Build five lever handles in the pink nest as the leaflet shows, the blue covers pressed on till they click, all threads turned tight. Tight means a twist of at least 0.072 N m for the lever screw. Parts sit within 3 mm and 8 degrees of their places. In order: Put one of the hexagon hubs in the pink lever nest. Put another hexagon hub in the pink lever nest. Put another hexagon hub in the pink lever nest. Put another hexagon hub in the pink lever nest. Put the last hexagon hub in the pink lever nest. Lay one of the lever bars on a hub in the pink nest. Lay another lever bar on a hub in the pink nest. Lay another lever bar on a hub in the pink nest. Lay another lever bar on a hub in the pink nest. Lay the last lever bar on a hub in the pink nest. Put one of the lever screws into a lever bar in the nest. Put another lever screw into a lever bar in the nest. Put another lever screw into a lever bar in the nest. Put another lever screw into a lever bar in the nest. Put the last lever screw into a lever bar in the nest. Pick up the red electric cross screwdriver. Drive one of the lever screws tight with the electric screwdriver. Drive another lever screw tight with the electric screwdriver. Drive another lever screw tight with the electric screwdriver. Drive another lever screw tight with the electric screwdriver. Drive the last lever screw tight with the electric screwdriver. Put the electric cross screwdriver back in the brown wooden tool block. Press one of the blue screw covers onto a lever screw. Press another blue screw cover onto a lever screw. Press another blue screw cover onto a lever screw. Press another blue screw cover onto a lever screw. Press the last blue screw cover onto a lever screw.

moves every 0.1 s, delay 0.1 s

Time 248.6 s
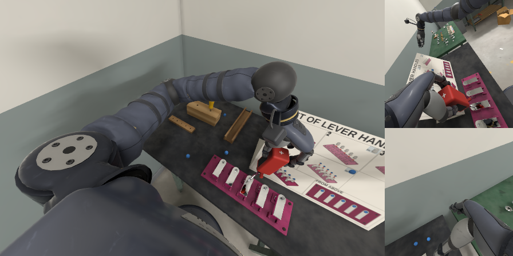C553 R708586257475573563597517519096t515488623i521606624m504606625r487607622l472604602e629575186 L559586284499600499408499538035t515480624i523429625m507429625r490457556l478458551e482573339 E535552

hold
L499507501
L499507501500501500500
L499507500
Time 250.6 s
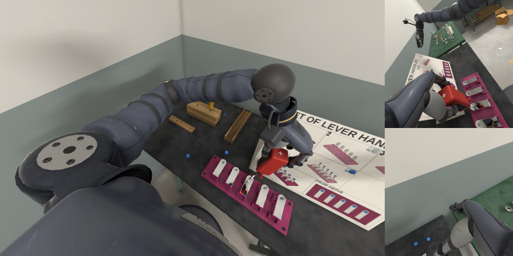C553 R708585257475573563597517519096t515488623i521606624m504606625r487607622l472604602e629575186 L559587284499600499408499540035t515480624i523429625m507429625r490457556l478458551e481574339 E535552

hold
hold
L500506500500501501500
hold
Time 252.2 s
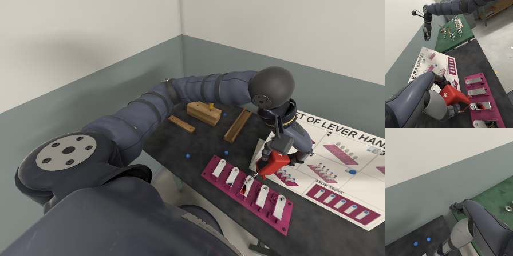C553 R708586256475573563597517519096t515488623i521606624m504606625r487607622l472604602e629574186 L559587285499600499402499520035t519480624i523428625m506431625r490457556l478458551e481573339 E535552

L499496500500477500500
L499496500500482500500t494468489i499516496m500514495
L499496500500486500500
L499497500500488501500t502468490i498513496m499516494
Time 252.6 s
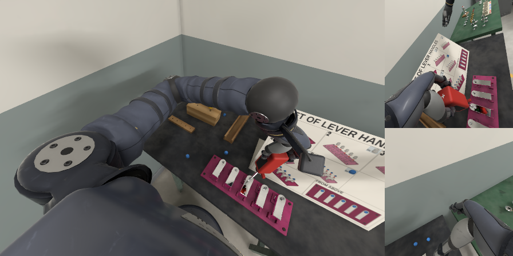C553 R708586256475573563597517519096t515488623i521606624m504606625r487607622l472604602e629574186 L558586284500600498401500487035t507479624i525430625m507428625r490457556l478458551e484570339 E535552

L499498501501489501500
L499498500501490501500t508469491m498517494
L499498500500491501500
L499498500500493501500t511469491e504491500
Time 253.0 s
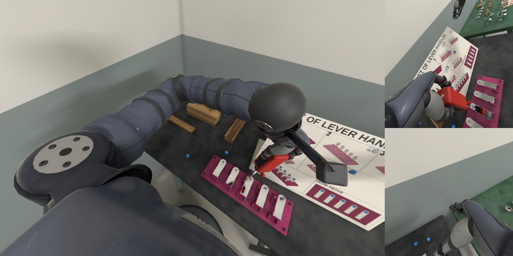C553 R708586256475573563597517519096t515488623i521606624m504606625r487607622l472604602e629574186 L558586285500600498405500470034t505479623i525431625m507428625r490457556l478458551e488568338 E535552

L500499500500495500500
Lt510468491
hold
hold
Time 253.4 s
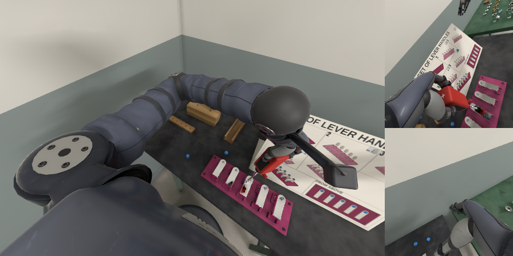C553 R708586256475573563597517519096t515488623i521606624m504606625r487607622l472604602e629575186 L558586285500600498407499465035t510480624i525430625m507428625r490457556l478458551e489567337 E535552

L500494499500502500500
L501490498500505500500t507467490i498515496
L507491495500514500500
L513495491500523500500
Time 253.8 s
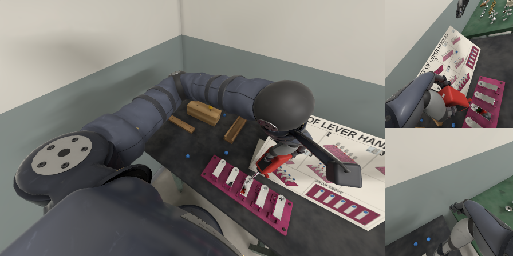C553 R708586256475573563597517519096t515488623i521606624m504606625r487607622l472604602e629575186 L559584284500600498405499470036t512480624i525430625m507429625r490457556l478458551e490566337 E535552

L516498488500530500500
L517500487500534500500
L517500487499533500500t506467489
L516500488499528499500
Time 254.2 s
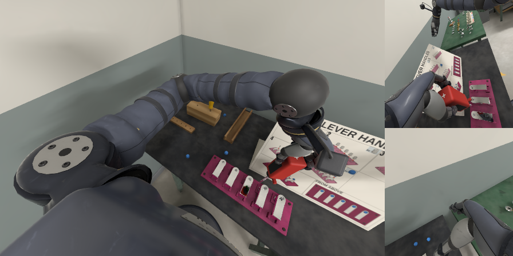C553 R708586257475573563597517519096t515488623i521606624m504606625r487607622l472604602e629575186 L566583279498600499401498515036t513480624i525429625m507429625r490457556l478458551e491567336 E535552

L512500491499520499500
L508501494500513500500
L504500497500506500500
hold
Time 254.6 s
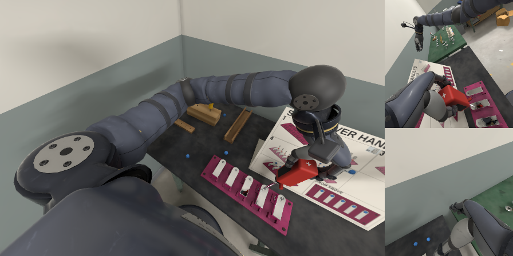C553 R708586256475573563597517519096t515488623i521606624m504606625r487607622l472604602e629575186 L571584276498600499409498541036t514480624i525429625m507429625r490457556l478458551e495569334 E535552

L499499500t506467489
hold
L499499500500500499500
L499500500
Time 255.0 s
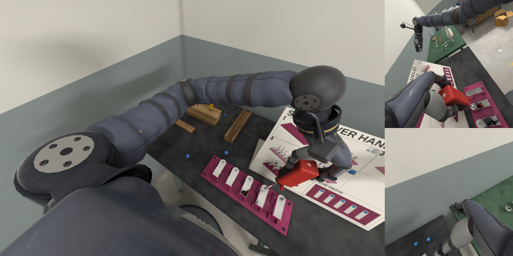C553 R708586256475573563597517519096t515488623i521606624m504606625r487607622l472604602e629575186 L571584276498600499409499541036t516480624i525429625m507429625r490457556l478458551e495570334 E535552

L499501500501500499500
L499501500501500499500
hold
hold
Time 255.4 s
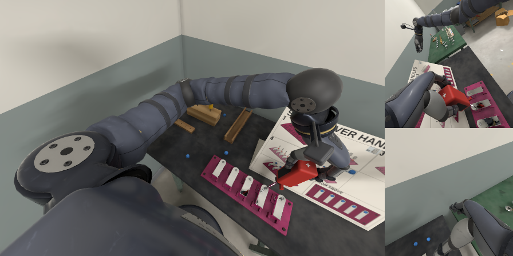C553 R708586256475573563597517519096t515488623i521606624m504606625r487607622l472604602e629575186 L571585276500600500409500541036t516480624i525428625m507429625r490457556l478458551e495570334 E535552

hold
L499500500
L500503500
L500504501
L500504501t503467489i497517495
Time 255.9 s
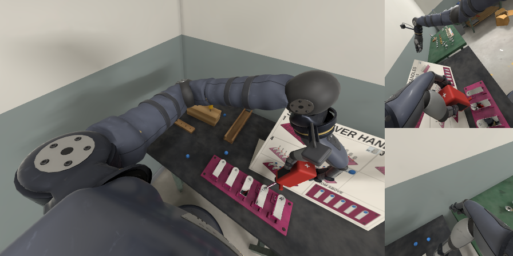C553 R708586256475573563597517519096t515488623i521606624m504606625r487607622l472604602e629575186 L571586276500600499409500541036t516480624i525428625m507429625r490457556l478458551e495571334 E535552

L500504500
L499505500
hold
L499506501
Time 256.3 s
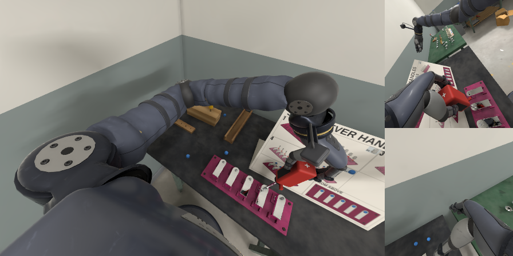C553 R708586257475573563597517519096t515488623i521606624m504606625r487607622l472604602e629575186 L571586276500600500409500541035t516480624i524428625m506429625r490457556l478458551e495571334 E535552

hold
L500506500500501501500t502468490m499515495
hold
L500507500
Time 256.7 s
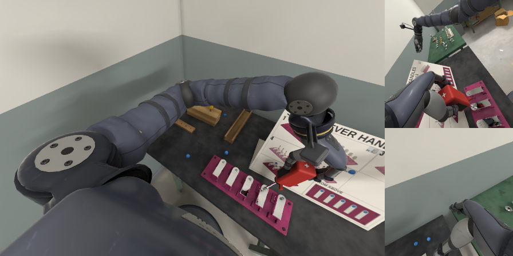C553 R708586257475573563597517519096t515488623i521606624m504606625r487607622l472604602e629575186 L571586276500600499409500542035t516480624i524428625m506429625r490457556l478458551e495571334 E535552

L500507501500500500500
hold
hold
L500506500
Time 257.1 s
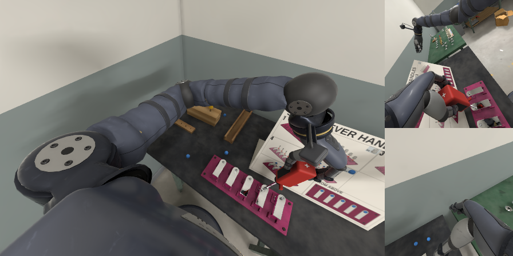C553 R708586257475573563597517519096t515488623i521606624m504606625r487607622l472604602e629575186 L572586276500600499409501542035t516480624i524428625m506429625r490457556l478458551e495572334 E535552

hold
L500507501
hold
L499506502
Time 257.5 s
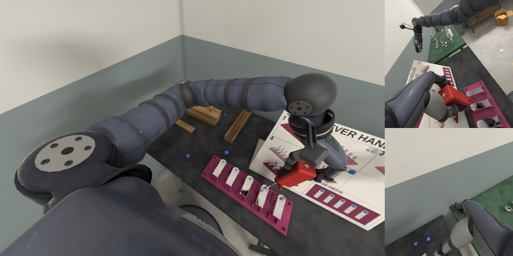C553 R708586257475573563597517519096t515488623i521606624m504606625r487607622l472604602e629575186 L572587276500600499409500542035t516480624i524428625m506429625r490457556l478458551e495572334 E535552

L499506501
L499506500500501501500
L500507500
Lt501468490
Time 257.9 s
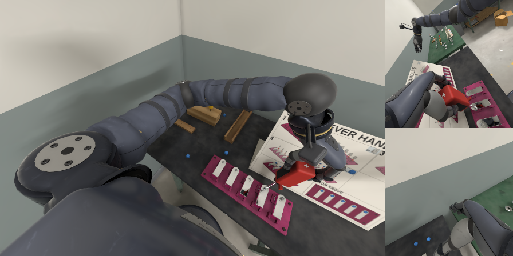C553 R708586257475573563597517519096t515488623i521606624m504606625r487607622l472604602e629575186 L571587276500600500410500543035t516480624i524428625m506429625r490457556l478458551e494572334 E535552

hold
hold
hold
hold
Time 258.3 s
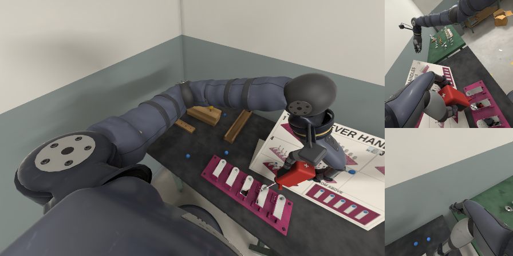C553 R708586257475573563597517519096t515488623i521606624m504606625r487607622l472604602e629575186 L571587276500600500410500543035t514480624i524429625m506429625r490457556l478458551e494572334 E535552

L500507500
hold
hold
hold
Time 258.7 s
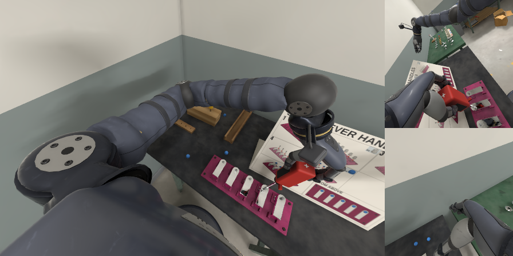C553 R708586257475573563597517519096t515488623i521606624m504606625r487607622l472604602e629575186 L572587276500600500410500543035t514480624i524429625m506429625r490457556l478458551e495572334 E535552

hold
L499506501
L499507501
hold
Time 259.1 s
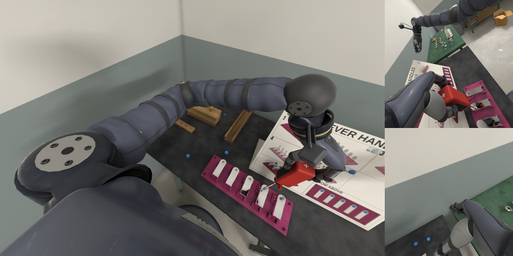C553 R708586257475573563597517519096t515488623i521606624m504606625r487607622l472604602e629575186 L571587276500600500410500543035t514480624i524429625m506429625r490457556l478458551e494572334 E535552

hold
hold
L500506501500501500500
hold
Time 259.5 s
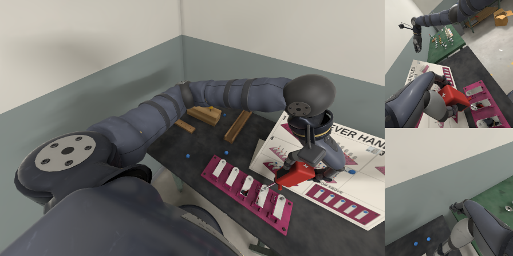C553 R708586257475573563597517519096t515488623i521606624m504606625r487607622l472604602e629575186 L571587276500600500410500543036t516480624i523428625m505429625r490457556l478458551e494572334 E535552

L499507501
L500499501500500500500
Lt495468490m500513495
L501500500
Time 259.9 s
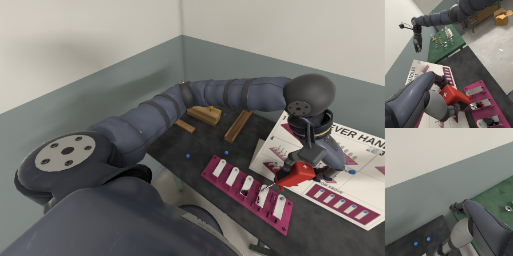C553 R708586257475573563597517519096t515488623i521606624m504606625r487607622l472604602e629575186 L571587276500600500409500542035t522480624i523427625m505432624r490457556l478458551e494572334 E535552

Lt489467490m501510496
hold
Lt488467489
hold
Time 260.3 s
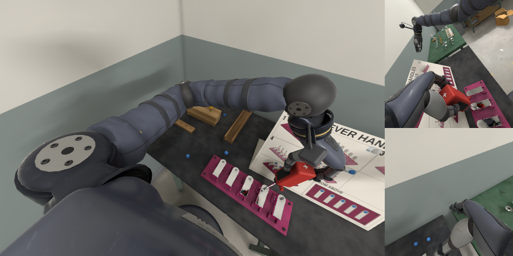C553 R708586257475573563597517519096t515488623i521606624m504606625r487607622l472604602e629575186 L571587276500600500409500542036t519480624i523428625m506430625r490457556l478458551e494572334 E535552

Lm500514495
hold
hold
L499499500500493500500
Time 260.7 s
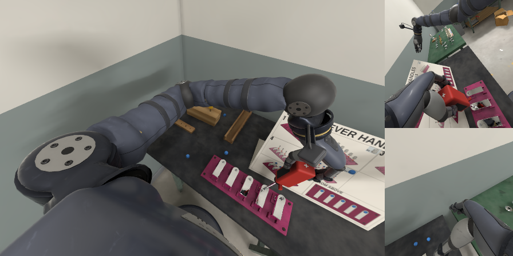C553 R708586257475573563597517519096t515488623i521606624m504606625r487607622l472604602e629575186 L571587276500600500409500542036t514479624i524428625m507429625r490457556l478458551e494572334 E535552

L499498501500486500500t498468490i499517496
L498497501500483500500
L498496500500483500500t503469490m499517494
L499496500500484500500t506468490i498514496
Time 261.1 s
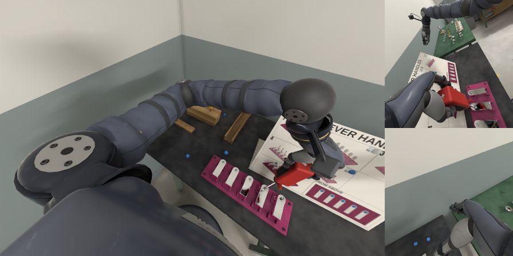C553 R708586256475573563597517519096t515488623i521606624m504606625r487607622l472604602e629575186 L571587276500600499403500523035t508479624i525430625m507428625r490457556l478458551e494571334 E535552

L499497500501486500500
L499499500501486500500t509468490
L499499499500487500500
L500498500500488500500
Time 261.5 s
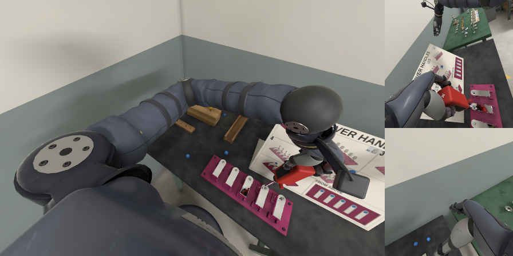C553 R708586256475573563597517519096t515488623i521606624m504606625r487607622l472604602e629575186 L571586276501600500400501501035t510480624i525430625m508428625r490457556l478458551e496569334 E535552

L500498500500490500500t508467490i498515496
L499498500501492500500
L499499500501493500500
L500499500500496500500
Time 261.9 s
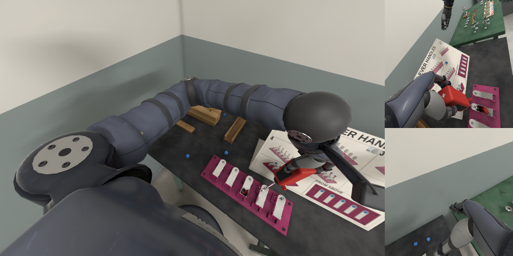C553 R708586256475573563597517519096t515488623i521606624m504606625r487607622l472604602e629575186 L571586276501600500401501487036t513480624i525429625m507429625r490457556l478458551e499568332 E535552

hold
L499499500
hold
Lt506467490i497516496m498516494
hold
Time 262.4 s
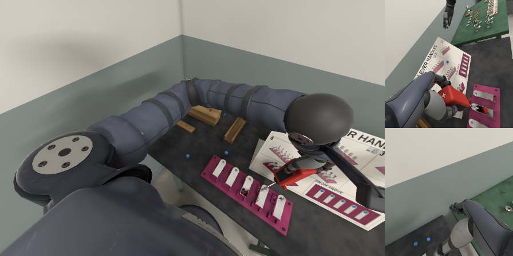C553 R708586256475573563597517519096t515488623i521606624m504606625r487607622l472604602e629575186 L571586276501600500401501484036t513480624i525429625m507429625r490457556l478458551e499567332 E535552

L500496500
L500492500
L503491497500505500500
L509494493500513500500
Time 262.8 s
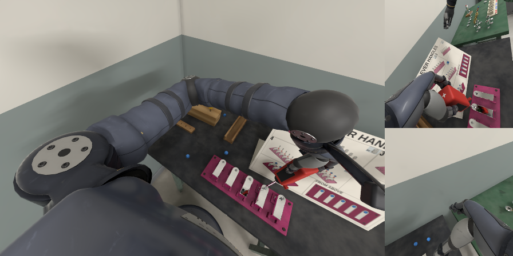C553 R708586256475573563597517519096t515488623i521606624m504606625r487607622l472604602e629575186 L571584276501600500401500485036t515480624i524429625m506429625r490457556l478458551e500567332 E535552

L515497489500521500500
L518499486500526500500
L518499486500526500500
L517499487499523500500
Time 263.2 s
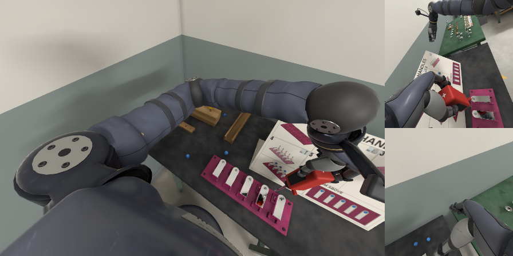C553 R708586256475573563597517519096t515488623i521606624m504606625r487607622l472604602e629575186 L578583271500600500402500517036t515480624i524428625m506429625r490457556l478458551e502567330 E535552

L513500489499518499500
L510501492500512499500
L506500496500506500500
L502499499500502500500
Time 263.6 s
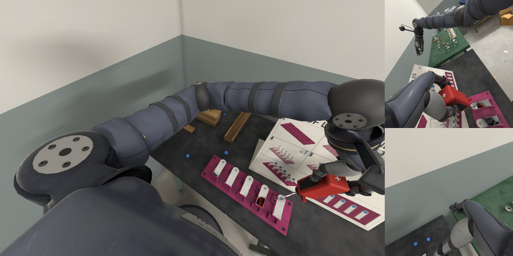C553 R708586256475573563597517519096t515488623i521606624m504606625r487607622l472604602e629575186 L583584267500600500408500540036t515480624i524428625m506429625r490457556l478458551e506568327 E535552

hold
hold
hold
L499500499499500500500
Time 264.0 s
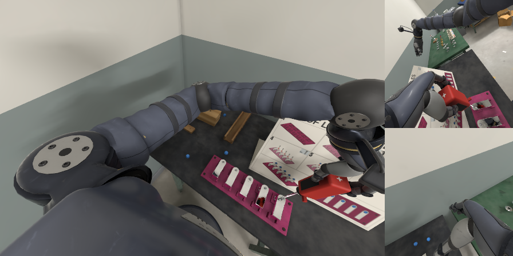C553 R708586256475573563597517519096t515488623i521606624m504606625r487607622l472604602e629575186 L584584267500600500409500541036t515480624i524428625m506429625r490457556l478458551e507568327 E535552

L499501499
L499501499
hold
hold
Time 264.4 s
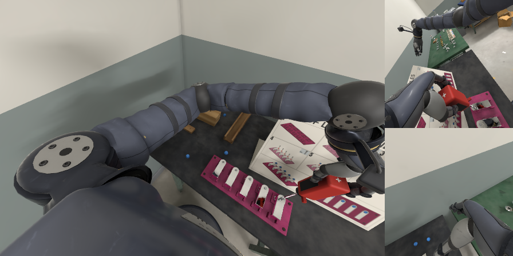C553 R708586256475573563597517519096t515488623i521606624m504606625r487607622l472604602e629575186 L583585267500600499409500541036t515480624i524428625m506429625r490457556l478458551e507569327 E535552

hold
L500500500
L500503500
L499505500
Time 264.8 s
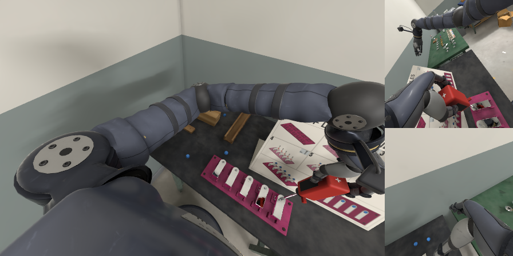C553 R708586256475573563597517519096t515488623i521606624m504606625r487607622l472604602e629575186 L583585267500600499409500541036t515480624i524428625m506429625r490457556l478458551e507569327 E535552

L499506500
L499507500
L500507501500501501500
L500507501t502467489
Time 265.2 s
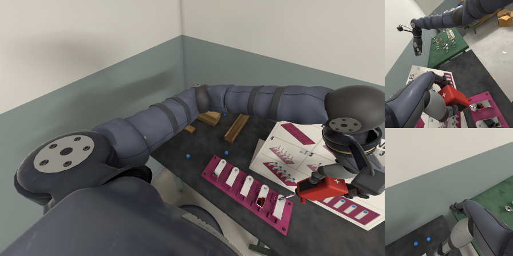C553 R708586257475573563597517519096t515488623i521606624m504606625r487607622l472604602e630575186 L584586267500600499409501541036t516480624i524428625m506429625r490457556l478458551e507570327 E535552

hold
hold
hold
hold
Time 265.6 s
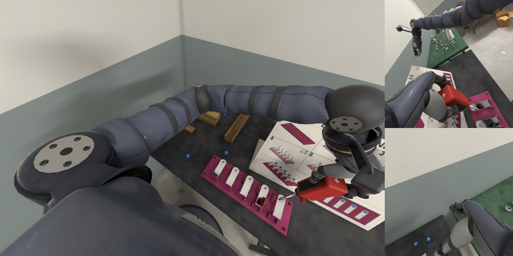C553 R708586257475573563597517519096t515488623i521606624m504606625r487607622l472604602e629575186 L584586267500600499409501542035t515480624i524429625m506429625r490457556l478458551e507570327 E535552

L500507501
hold
hold
L500507502
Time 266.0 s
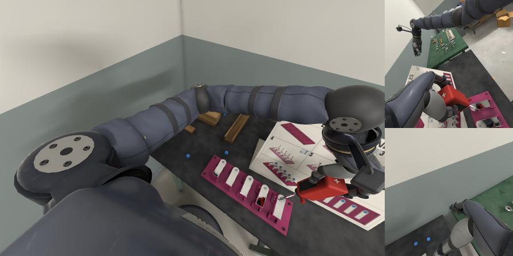C553 R708586257475573563597517519096t515488623i521606624m504606625r487607622l472604602e629575186 L584586267500600499409501542035t515480624i524429625m506429625r490457556l478458551e507570327 E535552

L499507502
L499507501500501501500
hold
L500507500
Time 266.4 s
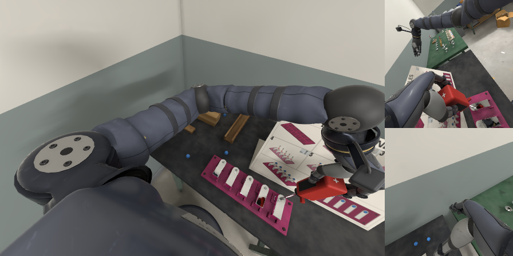C553 R708586257475573563597517519096t515488623i521606624m504606625r487607622l472604602e629575186 L584587267500600498409501543035t515480624i524429625m506429625r490457556l478458551e507570327 E535552

hold
L500507501
hold
hold
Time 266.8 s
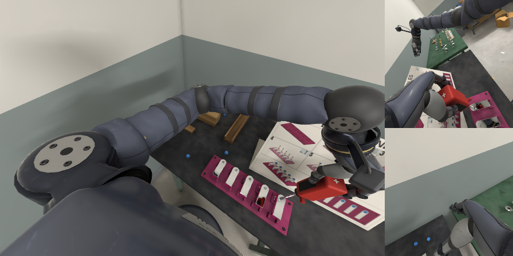C553 R708586257475573563597517519096t515488623i521606624m504606625r487607622l472604602e629575186 L584587267500600498410501543035t515480624i524429625m506429625r490457556l478458551e507570327 E535552

hold
L500507501
hold
hold
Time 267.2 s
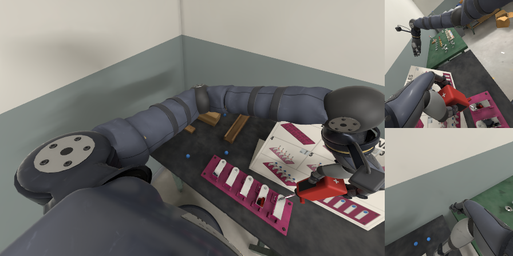C553 R708586257475573563597517519096t515488623i521606624m504606625r487607622l472604602e629575186 L584587267500600498410501543035t515480624i524429625m506429625r490457556l478458551e507570327 E535552

L499507501500501501500
hold
hold
L500507501
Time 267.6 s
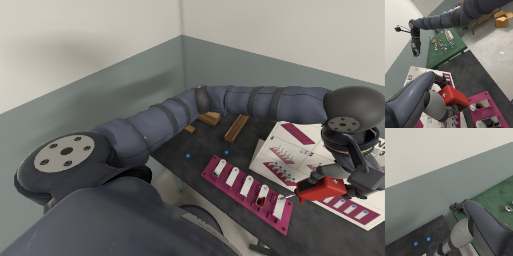C553 R708586257475573563597517519096t515488623i521606624m504606625r487607622l472604602e629575186 L584587267500600498410501543035t515480624i524429625m506429625r490457556l478458551e507571327 E535552

hold
hold
hold
hold
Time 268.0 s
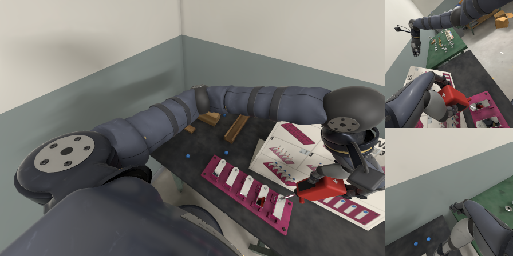C553 R708586257475573563597517519096t515488623i521606624m504606625r487607622l472604602e629575186 L584587267500600498410501543036t515480624i524429625m506429625r490457556l478458551e507571327 E535552

hold
L500507501500501500500
Lt500468490m500514495
hold
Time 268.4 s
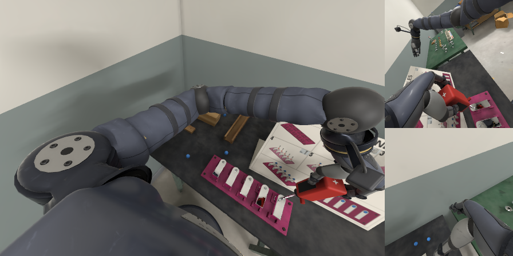C553 R708586257475573563597517519096t515488623i521606624m504606625r487607622l472604602e629575186 L584587267500600498410501544035t518480624i523428625m506430624r490457556l478458551e507571327 E535552

hold
L501499500500500500500t495467490i499518495m500512496
hold
Lt489467489
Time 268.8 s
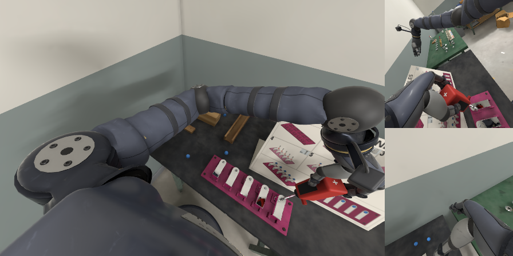C553 R708586256475573563597517519096t515488623i521606624m504606625r487607622l472604602e629575186 L584587267500600498409501542035t523480624i522427626m506432624r490457556l478458551e506571327 E535552

L499500499
Lt483468489i501520494m500509496
hold
L498500499500494500500t481467489i501520495
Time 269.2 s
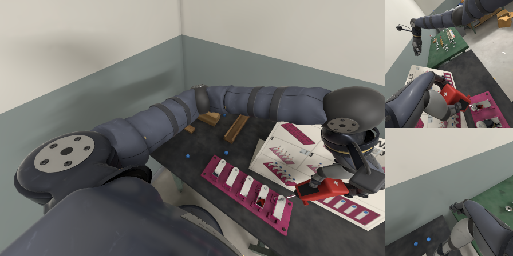C553 R708586256475573563597517519096t515488623i521606624m504606625r487607622l472604602e629575186 L584587267500600498409501541034t526480624i522427625m506433624r490457556l478458551e506571327 E535552

L497499500500482500500
L497498501500475500500t481467488
L497497501500474500500
L498496501500478500500t489468489i499518496m500513496
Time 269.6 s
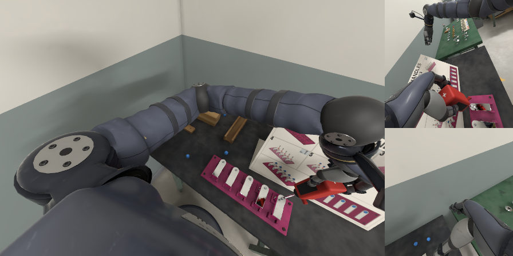C553 R708586257475573563597517519096t515488623i521606624m504606625r487607622l472604602e629575186 L583587267500600498401501512036t515480624i524428625m506429624r490457556l478458551e507569327 E535552

L499496500500483500500e505489499
L499496500501487500500t498469490i498516496m500516495e505481499
L499497500501488500500t502469490i498514496e505476499
L498497500500489500500t505469490m499517494e504477499
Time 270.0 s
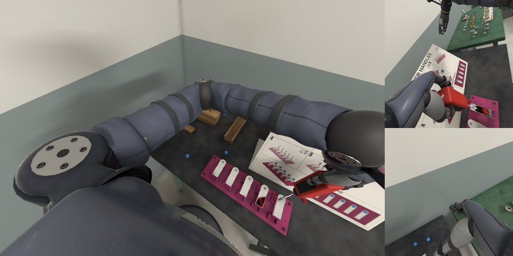C553 R708586256475573563597517519096t515488623i521606624m504606625r487607622l472604602e629575185 L582587267502600498401502486035t505479624i525430625m507428625r490457556l478458551e509565325 E535552

L498498500500490501500t507469491e504482498
L499498501500492501500t509469491e504485497
L500499501500493500500t510469491e503486498
L499499500500495500500t511468491
